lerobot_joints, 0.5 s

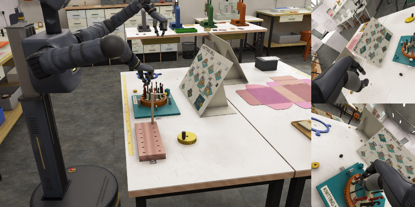R joints 106 14 -110 113 51 -56 83, 477 90 110, 10 6 -99, 82 56 12, 0, tips 15 40 125, 16 55 126, 7 45 65, -10 42 57, -21 41 52. L joints 103 68 -72 90 96 -83 -1, 546 376 317, 0 0 -100, -91 42 0, 5, tips 16 -32 124, 16 -61 125, 6 -44 74, -9 -40 65, -21 -39 59. Torso joints 635. Base. Camera 597 -1322 629, -5 91 -41, 100 4 -3
{"right_j1.pos": 105.8, "right_j2.pos": 13.7, "right_j3.pos": -109.9, "right_j4.pos": 112.9, "right_j5.pos": 51.1, "right_j6.pos": -55.6, "right_j7.pos": 83.4, "right_grip.pos": 0, "right_thumb_x.pos": 15.3, "right_thumb_y.pos": 40.4, "right_thumb_z.pos": 124.8, "right_index_x.pos": 16.2, "right_index_y.pos": 54.8, "right_index_z.pos": 125.6, "right_middle_x.pos": 6.6, "right_middle_y.pos": 45.0, "right_middle_z.pos": 64.7, "right_ring_x.pos": -10.4, "right_ring_y.pos": 42.4, "right_ring_z.pos": 57.2, "right_little_x.pos": -21.4, "right_little_y.pos": 41.2, "right_little_z.pos": 52.2, "left_j1.pos": 103.1, "left_j2.pos": 68.1, "left_j3.pos": -71.6, "left_j4.pos": 89.9, "left_j5.pos": 96.0, "left_j6.pos": -83.3, "left_j7.pos": -0.5, "left_grip.pos": 6, "left_thumb_x.pos": 15.6, "left_thumb_y.pos": -32.0, "left_thumb_z.pos": 124.0, "left_index_x.pos": 15.8, "left_index_y.pos": -61.0, "left_index_z.pos": 125.4, "left_middle_x.pos": 5.8, "left_middle_y.pos": -43.7, "left_middle_z.pos": 74.2, "left_ring_x.pos": -9.4, "left_ring_y.pos": -39.8, "left_ring_z.pos": 65.4, "left_little_x.pos": -21.4, "left_little_y.pos": -38.7, "left_little_z.pos": 59.3, "t1.pos": 634.8, "forward.pos": 0.0, "left.pos": 0.0, "turn_left.pos": 0.0}

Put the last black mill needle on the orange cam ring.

{"right_j1.pos": 105.4, "right_j2.pos": 13.8, "right_j3.pos": -110.1, "right_j4.pos": 113.0, "right_j5.pos": 50.5, "right_j6.pos": -55.7, "right_j7.pos": 83.7, "right_grip.pos": 0, "right_thumb_x.pos": 15.2, "right_thumb_y.pos": 37.2, "right_thumb_z.pos": 124.8, "right_index_x.pos": 15.6, "right_index_y.pos": 58.0, "right_index_z.pos": 125.5, "right_middle_x.pos": 6.6, "right_middle_y.pos": 45.0, "right_middle_z.pos": 64.6, "right_ring_x.pos": -10.7, "right_ring_y.pos": 42.7, "right_ring_z.pos": 56.7, "right_little_x.pos": -20.9, "right_little_y.pos": 40.5, "right_little_z.pos": 52.9, "left_j1.pos": 103.1, "left_j2.pos": 68.1, "left_j3.pos": -71.6, "left_j4.pos": 90.0, "left_j5.pos": 96.0, "left_j6.pos": -83.3, "left_j7.pos": -0.5, "left_grip.pos": 5, "left_thumb_x.pos": 15.5, "left_thumb_y.pos": -31.9, "left_thumb_z.pos": 124.0, "left_index_x.pos": 15.6, "left_index_y.pos": -61.1, "left_index_z.pos": 124.8, "left_middle_x.pos": 5.7, "left_middle_y.pos": -43.7, "left_middle_z.pos": 74.3, "left_ring_x.pos": -9.4, "left_ring_y.pos": -39.8, "left_ring_z.pos": 65.5, "left_little_x.pos": -20.9, "left_little_y.pos": -38.7, "left_little_z.pos": 59.1, "t1.pos": 634.8, "forward.pos": 0.0, "left.pos": 0.0, "turn_left.pos": 0.0}
